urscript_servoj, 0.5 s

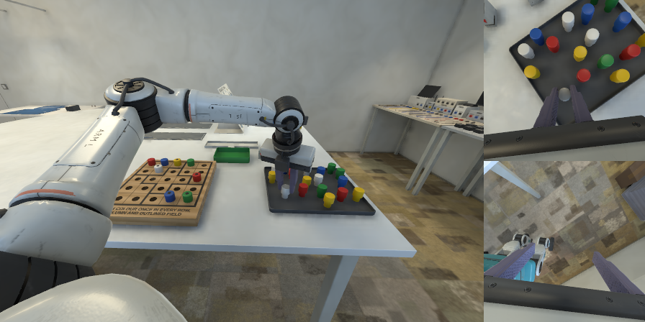R joints 2 139 25 95 -36 104 -158, 328 -339 275, 0 0 -100, 0 -100 0, 128. L joints 121 48 -116 98 -88 75 62, 559 287 44, 33 9 -94, 26 -97 0, 26. Torso joints 378. Base. Head 45 28. Camera 135 64 375, 63 62 -46, 70 -71 0
servoj([0.0426, 2.4320, 0.4308, 1.6513, -0.6337, 1.8217, -2.7518]) # right
rq_move(0) # right
servoj([2.1046, 0.8334, -2.0317, 1.7020, -1.5427, 1.3090, 1.0877]) # left
rq_move(203) # left
set_torso([0.378])
set_base([0.000, 0.000, 0.0000])
set_head([0.7792, 0.4833])

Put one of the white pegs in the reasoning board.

servoj([0.0436, 2.4325, 0.4311, 1.6511, -0.6332, 1.8226, -2.7516]) # right
servoj([2.1674, 0.8377, -2.0070, 1.6689, -1.4870, 1.3785, 1.0349]) # left
rq_move(221) # left
